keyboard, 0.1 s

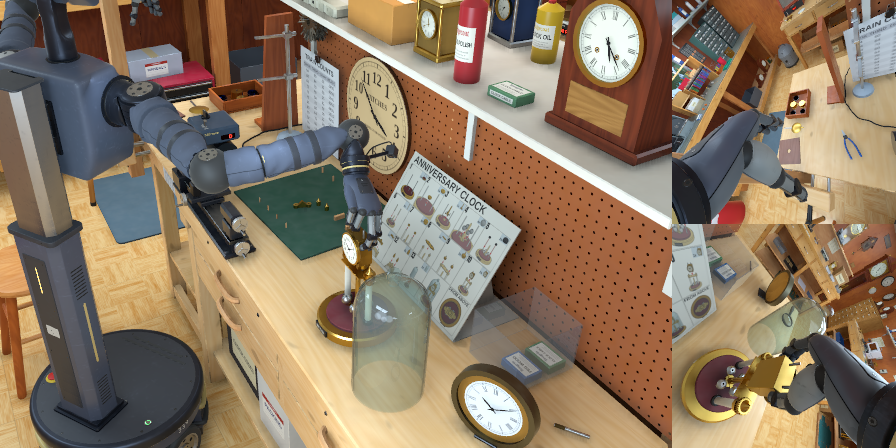R 56 870 1303, -22 97 -11, 45 0 -89, 50, tips 15 14 124, 24 79 126, 7 79 125, -10 43 56, -22 42 50. L -582 654 2196, 0 100 0, -48 0 -88, 96, tips 15 12 123, 21 -106 124, 4 -106 125, -13 -107 122, -28 -104 102. Base. Camera 1111, 0 54 84, 100 0 0

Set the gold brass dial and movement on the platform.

R> f2 x15
